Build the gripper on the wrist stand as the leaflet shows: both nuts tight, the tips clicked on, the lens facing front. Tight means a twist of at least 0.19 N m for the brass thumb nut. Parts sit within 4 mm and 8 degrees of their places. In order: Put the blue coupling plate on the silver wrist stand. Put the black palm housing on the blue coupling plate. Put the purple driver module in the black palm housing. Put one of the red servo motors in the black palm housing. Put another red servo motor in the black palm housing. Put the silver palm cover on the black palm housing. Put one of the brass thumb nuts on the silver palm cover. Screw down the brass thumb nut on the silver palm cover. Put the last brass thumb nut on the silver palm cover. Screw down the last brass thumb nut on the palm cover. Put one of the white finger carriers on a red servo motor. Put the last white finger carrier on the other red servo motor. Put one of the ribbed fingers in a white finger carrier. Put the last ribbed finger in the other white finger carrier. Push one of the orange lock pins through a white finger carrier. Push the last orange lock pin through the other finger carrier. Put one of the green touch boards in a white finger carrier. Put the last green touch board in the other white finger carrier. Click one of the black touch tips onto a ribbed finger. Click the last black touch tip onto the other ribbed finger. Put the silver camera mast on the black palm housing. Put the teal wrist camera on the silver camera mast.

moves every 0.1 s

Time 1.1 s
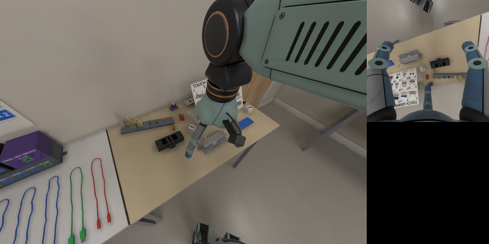C549 R517572301500600501404500529142t500418647i571541647m429541647e556504223 E517549

hold
E490505
E468517
E443529
E433534
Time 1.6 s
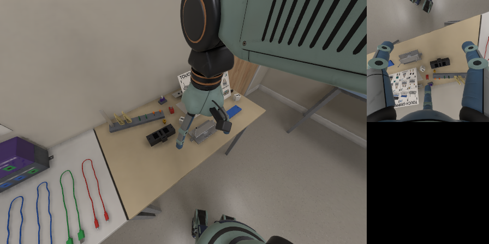C553 R507571304500600501401500515142t500418647i571541647m429541647e556503232 E509554

E444528
hold
hold
hold
hold
hold
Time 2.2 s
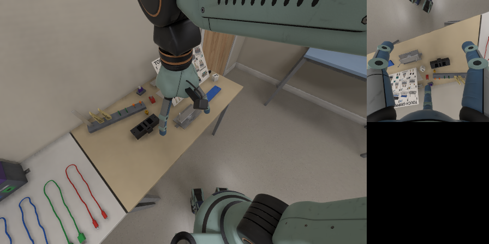C558 R495569306500600501400500499142t500418647i571541647m429541647e555501242 E500558

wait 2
B501499502
B505496507
B511492514
B516487521
B521483527
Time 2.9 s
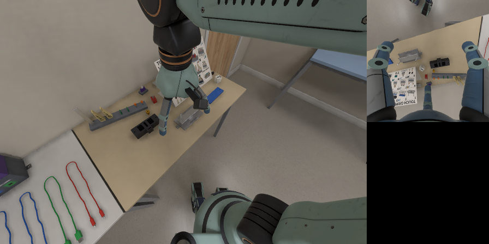C558 R495569306500600501400500499142t500418647i571541647m429541647e555501241 E500558

B526480534
B531477540
B535473545
B539471549
B542469554
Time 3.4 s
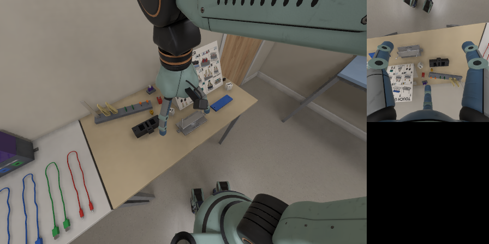C558 R495569306500600501400500499142t500418647i571541647m429541647e553501241 E500558

B544468557
B546466559
B548465561
B548465561
B548465562
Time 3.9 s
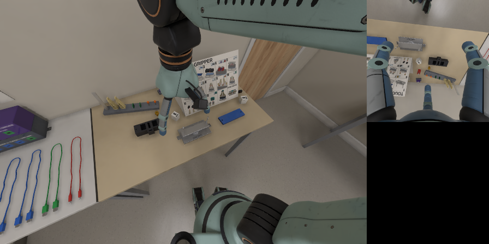C558 R495569306500600501400500499142t500418647i571541647m429541647e553501240 E500558

B548465563
B546466560
B545467557
B543468554
B539471551
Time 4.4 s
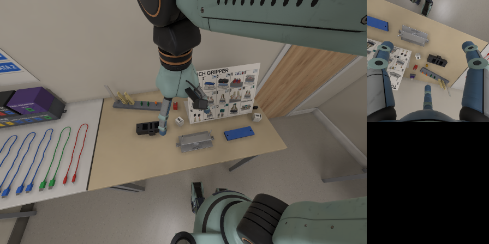C558 R495569306500600501400500499142t500418647i571541647m429541647e553501240 E500558

B536473548
B533475543
B529478537
B523482530
B518485524
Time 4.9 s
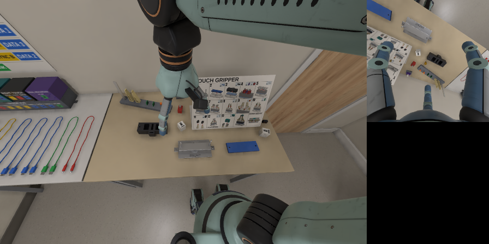C558 R495569306500600501400500499142t500418647i571541647m429541647e554501241 E500558

B513490517
B508494511
hold
hold
hold
